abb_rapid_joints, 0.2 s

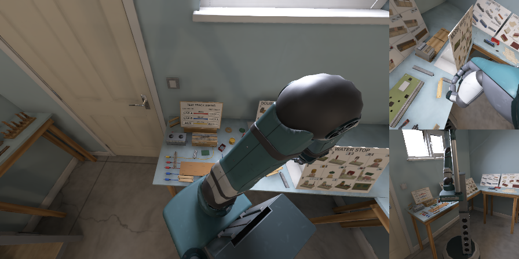R joints 102 12 130 13 35, -3 -435 242, 36 4 -93, -63 -73 -27, 0, tips 18 35 107, 19 54 108, 6 44 74. Torso joints 772. Base. Camera 4 132 858, 53 -34 -78, -54 -84 0
MoveAbsJ [102.4,12.3,129.6,13.2,34.6], vmax, fine, tool0;
g_MoveTo 0.0;
Set_thumb [17.7,35.0,106.6];
Set_index [19.2,54.3,108.3];
Set_middle [6.2,43.6,74.4];
Set_torso [772.0];
Set_base [0.0,0.0,0.0];

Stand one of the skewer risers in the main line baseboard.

MoveAbsJ [102.6,12.3,130.0,11.2,31.0], vmax, fine, tool0;
g_MoveTo 33.0;
Set_thumb [15.7,13.0,116.6];
Set_index [15.2,87.3,122.3];
Set_middle [6.1,43.7,74.5];
